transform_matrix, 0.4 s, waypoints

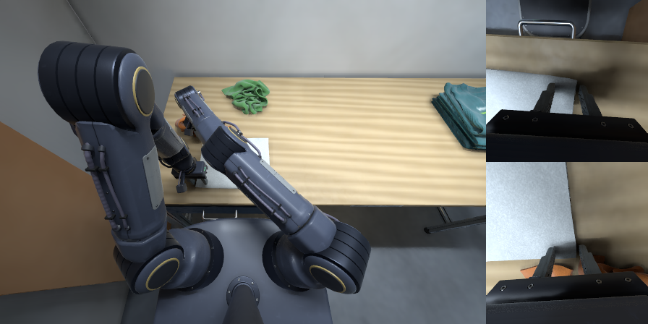R 545 167 826, -1 -12 -99, 8 99 -12, 42. L 331 174 825, 0 -12 -99, 4 99 -12, 42. Base. Head 0 60. Camera 39 2 1495, 49 0 -87, 0 -100 0
right matrix: -0.996 0.084 -0.008 0.545 0.084 0.990 -0.117 0.167 -0.002 -0.117 -0.993 0.826; gripper: 0.042
left matrix: -0.999 0.040 -0.003 0.331 0.040 0.992 -0.122 0.174 -0.002 -0.122 -0.992 0.825; gripper: 0.042
base: 0.000 0.000 0.000
head: 0.001 1.052

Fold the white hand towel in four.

right matrix: -0.996 0.083 -0.007 0.545 0.084 0.990 -0.117 0.167 -0.002 -0.117 -0.993 0.819
left matrix: -0.999 0.040 -0.003 0.331 0.040 0.992 -0.122 0.175 -0.002 -0.122 -0.992 0.821
head: 0.001 1.049
